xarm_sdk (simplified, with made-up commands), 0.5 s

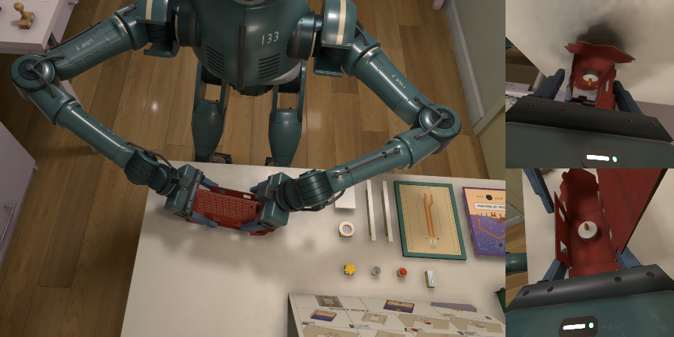R 437 -21 15, 8 77 -63, 100 -10 0, 77. L 442 65 49, -6 -59 -81, 99 -10 1, 88. Base. Camera 820 92 944, -48 -4 -88, -12 99 3
right.set_servo_cartesian([437.2, -21.0, 15.5, 179.6, -50.8, 84.6])
right.set_gripper_position(592)
left.set_servo_cartesian([442.2, 64.8, 48.8, 179.5, 36.1, 83.7])
left.set_gripper_position(677)
base.move(0.0, 0.0, 0.0)

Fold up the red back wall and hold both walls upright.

right.set_servo_cartesian([437.2, -21.1, 15.5, 179.6, -50.8, 84.5])
right.set_gripper_position(575)
left.set_servo_cartesian([442.5, 62.4, 48.9, 179.5, 36.2, 83.8])
